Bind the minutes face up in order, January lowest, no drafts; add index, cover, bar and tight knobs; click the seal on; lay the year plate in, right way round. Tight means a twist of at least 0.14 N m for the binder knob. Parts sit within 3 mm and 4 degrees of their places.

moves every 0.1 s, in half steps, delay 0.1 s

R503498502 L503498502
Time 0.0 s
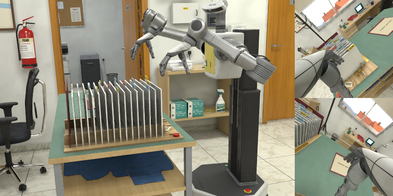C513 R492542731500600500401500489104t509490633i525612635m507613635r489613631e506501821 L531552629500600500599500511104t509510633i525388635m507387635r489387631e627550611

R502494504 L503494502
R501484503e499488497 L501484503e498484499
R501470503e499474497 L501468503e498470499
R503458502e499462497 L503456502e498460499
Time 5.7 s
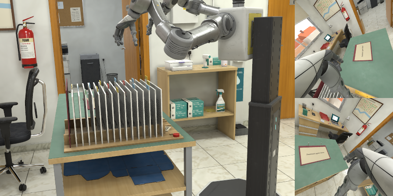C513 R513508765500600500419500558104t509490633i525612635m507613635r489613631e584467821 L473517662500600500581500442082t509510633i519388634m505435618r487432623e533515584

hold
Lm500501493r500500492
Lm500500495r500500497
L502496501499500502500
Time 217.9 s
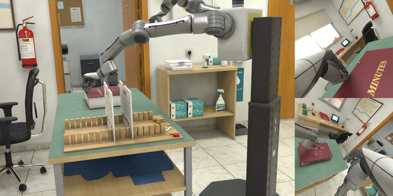C513 R513508765500600500419500558104t509490633i525612635m507613635r489613631e584466821 L399593748459591511588542476000t517456634i520445636m507453575r489456566e492504689

L504502501m500500497r500499497
Lr500499499
L504500501m500499500r500500501
L504500501t501495498i501506498m500499499r500499500
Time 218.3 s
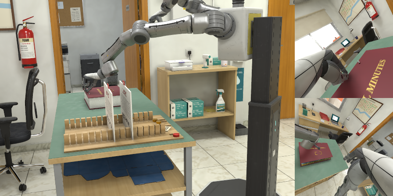C513 R513508765500600500419500558104t509490633i525612635m507613635r489613631e584466821 L399593748459591511588542476000t518456633i519443636m507453571r489455563e492504689

L504496501t501493497i501508497m500500501r500500501
L504472501t502489495i502513495m500500499r500499499
L504446501t500498499i500503499m500500497r500499497
L506436499t500500499i499501500m500500498r500499498
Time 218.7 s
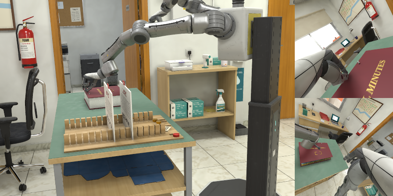C513 R513508765500600500419500558104t509490633i525612635m507613635r489613631e584466821 L399591749459591511588542476000t518455633i520444635m507452572r489455564e492503689

L507444497m500500501r500501501
L507466497m500500503r500501503
Lt499506501i499497501m500501511r500502510
Lt499505501r500502508
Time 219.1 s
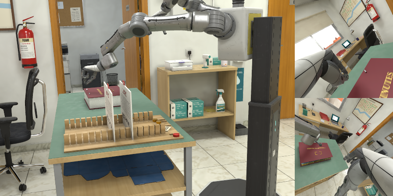C513 R513508765500600500419500558104t509490633i525612635m507613635r489613631e584466821 L399580748459591511587542476000t517457632i519444636m507452571r489455563e491494686

Li499498500
L503492499i500501500
L503464499498500492500t500500501i500502500
L503432499496500485500t500499501
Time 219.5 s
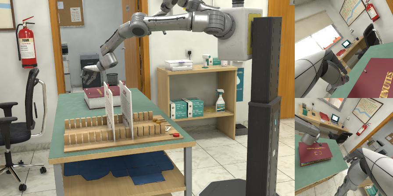C513 R513508765500600500419500558104t509490633i525612635m507613635r489613631e584466821 L399580749459591511588542476000t517462633i518441636m507453581r489457571e491494686

L500406500495500479500t501496499i501509497m500500499
L502392501494500474500t504481492i504522490m500500497r500499497
L500386500492500473500t506470485i506532482m500500496r500500497
L500388500492502473500r500500497
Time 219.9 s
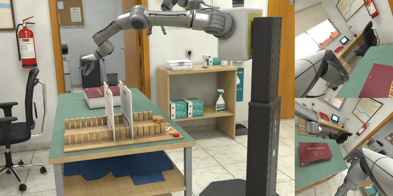C513 R513508765500600500419500558104t509490633i525612635m507613635r489613631e584466821 L398563749473596507593528476000t517459633i518448634m507453579r489457570e491484682

L499392502495502472500t504481492i505520490m500500497r500500497
L501396503496500473500t502490496i503511495m500500497r500500497
L503414502496500478500t500499499i501502499m500500497r500500497
L504434501496502485500t500503500i500498501m500500497r500499497
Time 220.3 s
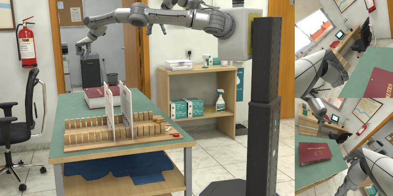C513 R513508765500600500419500558104t509490633i525612635m507613635r489613631e584466821 L398541749493600502596508474000t517458633i520448634m507453575r489456566e492481683

L506462499497502493500m500500497r500499497
L507486500498500499500t500502500i499499500m500499498r500499499
L507498497t502488496i502513494m500499500r500499501
Lt505475490i505526486
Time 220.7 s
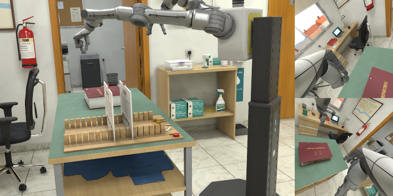C513 R513508765500600500419500558104t509490633i525612635m507613635r489613631e584466821 L398532749500600500596500473000t517461633i520446635m507453571r489455563e493482690

Lt506470485i505530481m500500499r500499499
L510496500500500500500t504479490i502522488m500500497r500499497
L510496500t502487494i503513493
L509498497501496498500t501496498i502504498m500500497r500499497
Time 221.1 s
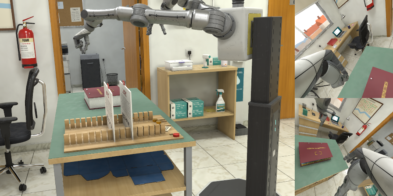C513 R513508765500600500419500558104t509490633i525612635m507613635r489613631e584466821 L398532749500600500596500474000t517458632i519449634m507452571r489454562e493482690

L511498491505490496500t499504500i501496501m500499497
L512498486510486492500i501496502m500499499r500500499
L513498480512480489500i500497501m500500502r500501502
L515500474516472484500t501496499i501505498m500501505r500502504
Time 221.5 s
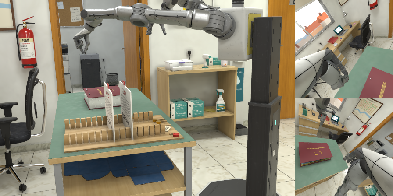C513 R513508765500600500419500558104t509490633i525612635m507613635r489613631e584466821 L398532748503600504598498480000t517461631i520446635m507451567r489453560e493482689

L517498471520466482500t503481494i503520490
L519498465521460480500t506470487i506531482m500500501r500500501
L521498459523454477500t505474488i505526485m500500497r500499498
L523498452524450472500t503483493i504517491r500499497
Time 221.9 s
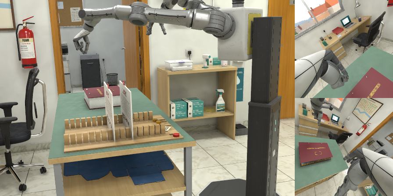C513 R513508765500600500419500558104t509490633i525612635m507613635r489613631e584466821 L401533742513597520599486504000t517458631i519449634m507452572r489455563e491480681

L524498446525444471500t502492497i503509496m500500497
L525498442524436468500t500501500i501500500m500499497r500499497e498492460
L528500437522432467500t499505501i500496502r500499498
L533500430519428465500m500500502r500500501
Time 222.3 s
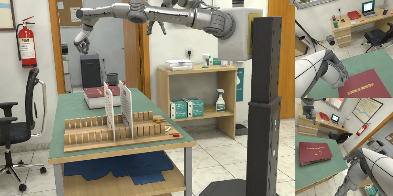C513 R513508765500600500419500558104t509490633i525612635m507613635r489613631e584466821 L405533732519587545584462539000t517459631i521448634m507452568r489454560e491477669

L537500424519424462500m500501504r500501504
L541502419514420461500t502489496i502513494m500501505r500502505
L546504415510418461500t505475489i505527485r500501503
L551504414506416458500t506470486i505530481m500499500r500500499
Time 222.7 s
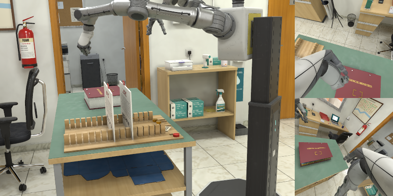C513 R513508765500600500419500558104t509490633i525612635m507613635r489613631e584466821 L411533717508575565539437568000t517461632i520447635m507452570r489455563e492473654

L556504410502416458500t504479491i503521488m500500497r500499497
L563506407496416459500t503488495i503512494m500500497
L570504407494418459500t501497499i502503499m500500497r500499497
L575502411491420460500t499505501i501495502m500499497
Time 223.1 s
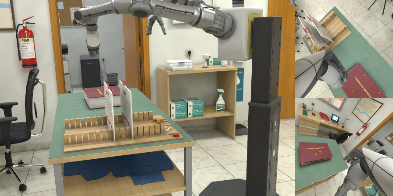C513 R513508765500600500419500558104t509490633i525612635m507613635r489613631e584466821 L422534698486574566473434570000t517459631i519449634m507452569r489454561e496471638

L578502413486424459500t499505501m500499499r500499500
L583500416484428460500m500500503r500501503
L584498422481432460500t502489496i502512495m500501505r500501504
L583494428479438464500t505475490i505526486
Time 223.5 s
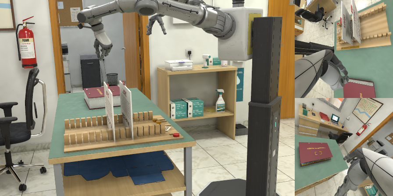C513 R513508765500600500419500558104t509490633i525612635m507613635r489613631e584466821 L438536678475585547422454543000t517463632i520444635m507451568r489453560e503469623

L581492434478442465500t506470486i505531481m501500500r499500500
L578490442478448468500t504479491i503521488m500500497r500499497
L573488450479454471500t502488496i503513494
L567486458479460474500t501497499i502504499m500500497r500499497
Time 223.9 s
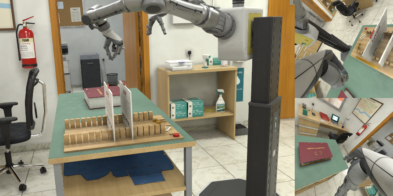C513 R513508765500600500419500558104t509490633i525612635m507613635r489613631e584466821 L455535663481596522403479508000t517458631i519449633m507452570r489454562e509468612

L559488463482468476500t499505501i501495502m500499497r500499498
L550490469485474480500m500499500r500500501
L540490476487478484500m500500503r500501503
L532492485489484488500t502489497i502512495m500501505r500502505
